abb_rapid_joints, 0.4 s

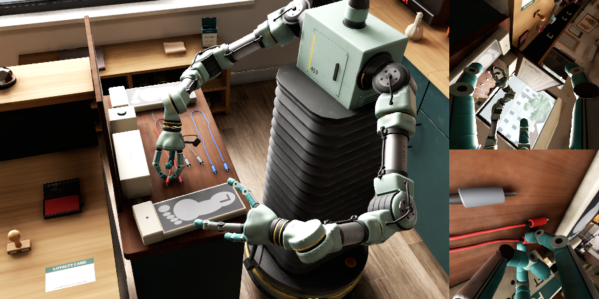R joints 51 29 -56 86 83 -74 10, 611 -84 11, 35 47 -81, 48 65 59, 18, tips 0 28 100, 12 4 143, -10 2 142. L joints 49 48 -26 73 -86 80 -20, 630 285 231, 44 -85 -28, 86 30 42, 142, tips 0 82 147, 71 -41 147, -71 -41 147. Torso joints 410. Base. Camera 1004 905 1122, -38 -62 -68, -87 50 3
T_ROB_R: MoveAbsJ [51.3,29.1,-55.9,86.2,82.6,-74.2,10.1], vmax, fine, tool0;
T_ROB_R: g_MoveTo 17.5;
T_ROB_R: Set_thumb [0.0,27.7,99.9];
T_ROB_R: Set_index [11.7,3.5,143.3];
T_ROB_R: Set_middle [-10.3,1.5,142.2];
T_ROB_L: MoveAbsJ [49.5,47.7,-26.0,72.7,-86.3,80.2,-20.4], vmax, fine, tool0;
T_ROB_L: g_MoveTo 142.1;
T_ROB_L: Set_thumb [0.0,82.0,146.6];
T_ROB_L: Set_index [71.1,-41.0,146.5];
T_ROB_L: Set_middle [-71.1,-41.0,146.6];
Set_torso [409.7];
Set_base [0.0,0.0,0.0];

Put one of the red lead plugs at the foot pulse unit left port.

T_ROB_R: MoveAbsJ [52.5,30.4,-57.7,98.8,75.0,-82.1,37.3], vmax, fine, tool0;
T_ROB_R: g_MoveTo 2.6;
T_ROB_R: Set_thumb [0.0,27.8,100.5];
T_ROB_R: Set_index [-3.3,0.4,134.7];
T_ROB_R: Set_middle [4.9,0.0,134.0];
T_ROB_L: MoveAbsJ [49.4,47.8,-26.0,72.8,-86.3,80.2,-20.4], vmax, fine, tool0;
Set_base [0.0,-0.1,0.0];
